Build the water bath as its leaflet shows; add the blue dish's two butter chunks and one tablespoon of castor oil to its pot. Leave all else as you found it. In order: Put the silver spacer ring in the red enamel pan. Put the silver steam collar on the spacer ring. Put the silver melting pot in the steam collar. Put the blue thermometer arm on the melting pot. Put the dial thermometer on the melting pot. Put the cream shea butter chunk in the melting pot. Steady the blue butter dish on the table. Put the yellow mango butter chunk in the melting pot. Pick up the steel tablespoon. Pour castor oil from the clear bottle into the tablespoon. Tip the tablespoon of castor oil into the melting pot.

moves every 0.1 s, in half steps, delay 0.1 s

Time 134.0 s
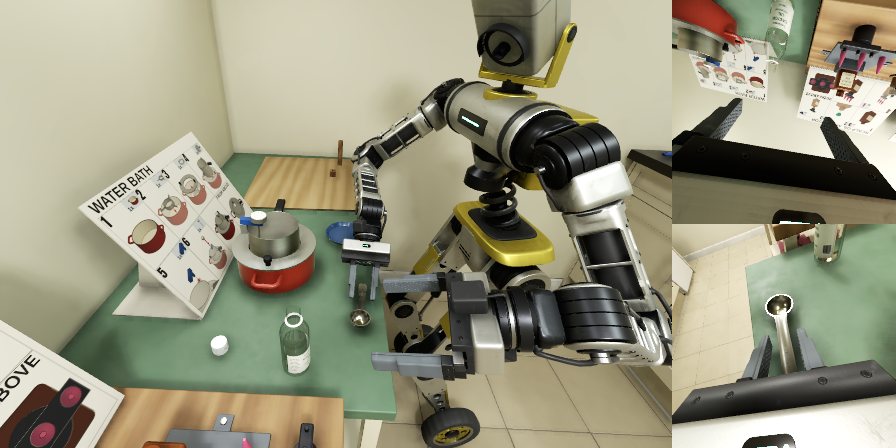C534 R519625372490557419401501513047e528588490 L517577316408531522477500403110e624598329

R505448527500500500528e488476527
R504436532
R504428537500500500525
R504428537
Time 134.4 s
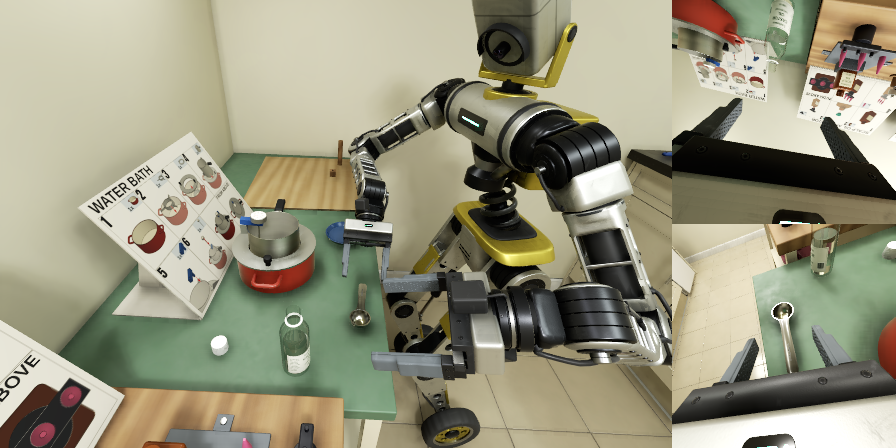C534 R520613379489557419401501514090e526583497 L517577316408531523476500403110e624598329

R505436534500500500510
R504452525
R501468515
R499484507
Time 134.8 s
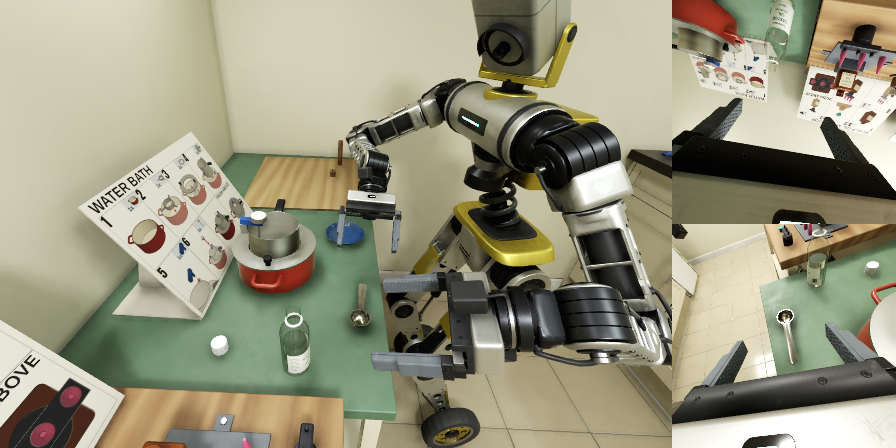C534 R521600385489557419401500514110e524578502 L517577316408531523477500403110e624598329

hold
hold
hold
hold
